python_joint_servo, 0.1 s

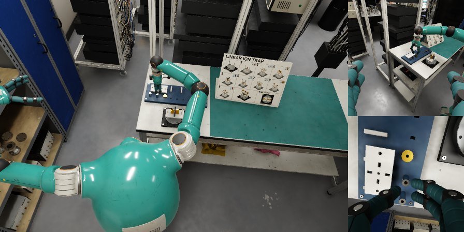R joints 85 59 -67 77 -90 91 47, 553 -277 98, 0 -1 -100, -98 19 0, 14, tips 0 -16 145, 12 15 146, -12 15 146. L joints 49 70 23 93 -57 93 -113, 419 318 450, 35 -87 -34, -92 -38 2, 126, tips 0 75 145, 12 -74 147, -12 -74 147. Torso joints 478. Base. Camera -393 -2 1272, 51 -22 -83, -32 -95 5
right.servo_j([1.480, 1.027, -1.174, 1.347, -1.574, 1.586, 0.825])
right.gripper.move(0.014)
right.move_thumb(0.000, -0.016, 0.145)
right.move_index(0.012, 0.015, 0.146)
right.move_middle(-0.012, 0.015, 0.146)
left.servo_j([0.861, 1.225, 0.406, 1.629, -0.992, 1.619, -1.974])
left.gripper.move(0.126)
left.move_thumb(0.000, 0.075, 0.145)
left.move_index(0.012, -0.074, 0.147)
left.move_middle(-0.012, -0.074, 0.147)
torso.move(0.478)
base.move(0.000, 0.000, 0.000)

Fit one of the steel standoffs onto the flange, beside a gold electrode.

right.servo_j([1.462, 1.008, -1.178, 1.322, -1.583, 1.559, 0.844])
